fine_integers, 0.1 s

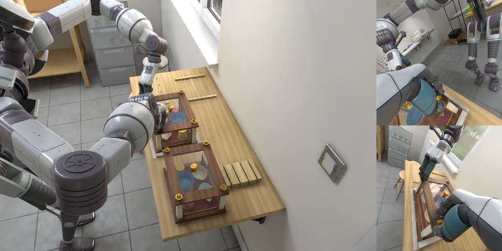R 581 -118 166, 0 -1 -100, 63 78 -1, 13, tips 22 40 153, 34 73 154, 9 75 154. L 578 115 167, 1 -1 -100, 49 87 -1, 14, tips 22 -40 153, 34 -73 154, 9 -75 154. Base. Camera 474 -1040 1067, 19 69 -70, 97 -25 1
58149,-11799,16552,10404,29622,-121,1343,2224,4029,15302,3444,7333,15444,918,7490,15424,57838,11540,16697,7976,30289,-188,1358,2224,-4013,15284,3368,-7281,15371,855,-7541,15412,0,0,0

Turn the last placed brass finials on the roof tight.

58361,-11852,16622,14189,27917,-132,0,2124,5377,14902,3274,6788,15243,891,6934,15218,57801,11319,16765,12281,28923,-43,0,2009,-5269,14902,3270,-7088,15274,844,-6907,15145,23,-4,-1
